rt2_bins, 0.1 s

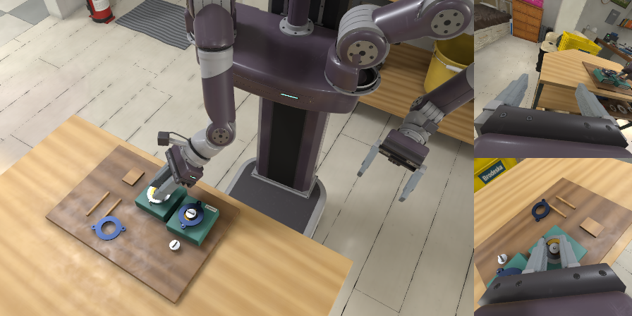R 446 -132 72, 55 -50 -66, -67 -74 0, 27. L 226 341 120, 96 -17 -24, -14 -98 12, 94. Base. Camera 827 285 876, -54 -28 -79, -45 89 -1

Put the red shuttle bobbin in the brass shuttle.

0 128 128 130 128 128 128 182 128 128 128 128 128 128 0 128 128 128
